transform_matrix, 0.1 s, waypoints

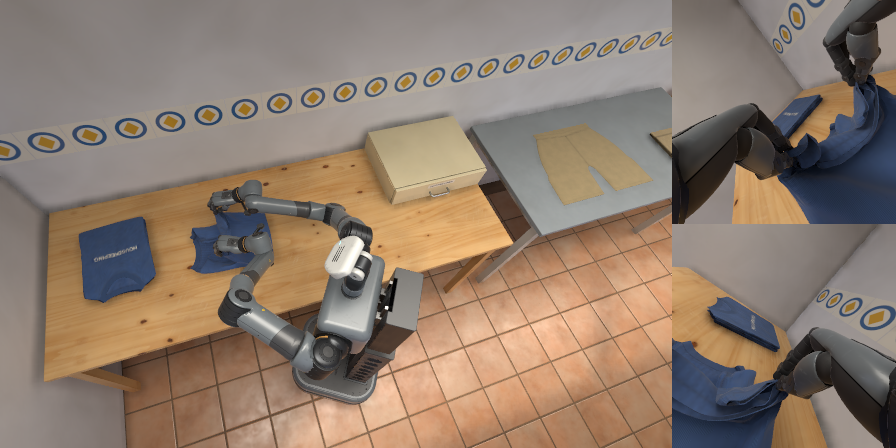R 685 -302 963, 36 12 -92, 89 26 38, 0, tips 14 40 124, 24 48 124, 6 53 125, -13 47 121. L 592 -144 963, 39 5 -92, -91 -14 -39, 0, tips 15 -38 123, 24 -51 125, 6 -51 125, -13 -48 121. Base. Camera 90 415 2379, 5 -49 -87, -97 -24 8
right matrix: -0.282 0.887 0.364 0.685 0.959 0.257 0.117 -0.302 0.010 0.382 -0.924 0.963; gripper: 0.000; thumb: 0.014 0.040 0.124; index: 0.024 0.048 0.124; middle: 0.006 0.053 0.125; ring: -0.013 0.047 0.121
left matrix: 0.152 -0.909 0.388 0.592 -0.988 -0.143 0.054 -0.144 0.007 -0.391 -0.920 0.963; gripper: 0.000; thumb: 0.015 -0.038 0.123; index: 0.024 -0.051 0.125; middle: 0.006 -0.051 0.125; ring: -0.013 -0.048 0.121
base: 0.000 0.000 0.000

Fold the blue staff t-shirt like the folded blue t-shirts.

right matrix: -0.262 0.903 0.340 0.713 0.965 0.243 0.096 -0.286 0.004 0.353 -0.936 0.925; thumb: 0.022 0.077 0.104; index: 0.022 0.028 0.114; middle: 0.006 0.042 0.119; ring: -0.013 0.048 0.121
left matrix: 0.144 -0.911 0.386 0.618 -0.990 -0.135 0.049 -0.130 0.007 -0.389 -0.921 0.926; thumb: 0.022 -0.072 0.105; index: 0.022 -0.027 0.113; middle: 0.006 -0.040 0.119; ring: -0.012 -0.048 0.121
base: 0.000 0.000 0.001
